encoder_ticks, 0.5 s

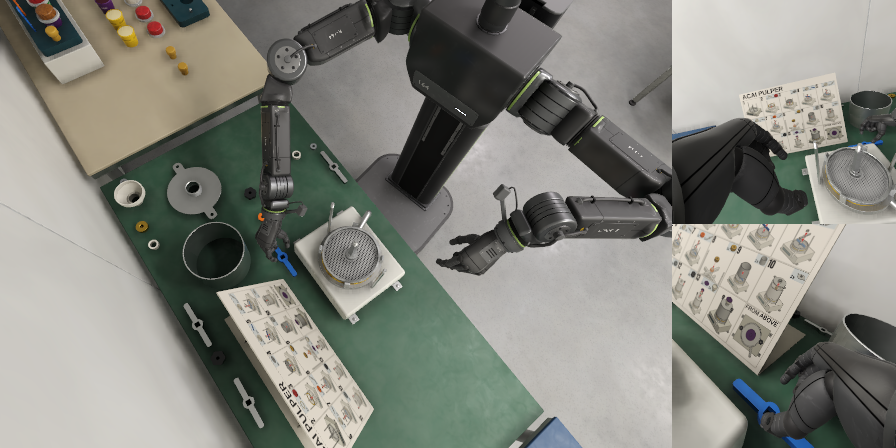R joints 81 26 -120 69 65 -16 74, 643 -88 817, -3 41 -91, 100 6 0, 24, tips 13 14 105, 13 65 105, 5 36 62, -9 34 56, -18 33 50. L joints 125 82 -114 129 84 -54 63, 459 239 1103, 3 -45 -89, -100 -6 0, 26, tips 13 -13 105, 13 -66 105, 5 -37 62, -8 -34 55, -18 -33 50. Torso joints 732. Base. Camera 822 175 1844, -31 -19 -93, -66 75 7
2974,2344,688,2828,2793,1870,2884,24,13,14,105,13,65,105,5,36,62,-9,34,56,-18,33,50,3473,2986,751,3511,3009,1439,2762,26,13,-13,105,13,-66,105,5,-37,62,-8,-34,55,-18,-33,50,732,0,0,2048

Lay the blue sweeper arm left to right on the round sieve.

2932,2322,696,2777,2778,1888,2886,23,13,15,105,13,64,105,5,36,63,-9,34,56,-18,33,50,3473,2986,751,3511,3009,1439,2762,26,12,-13,105,13,-66,105,6,-37,62,-9,-34,55,-18,-33,50,732,0,0,2048
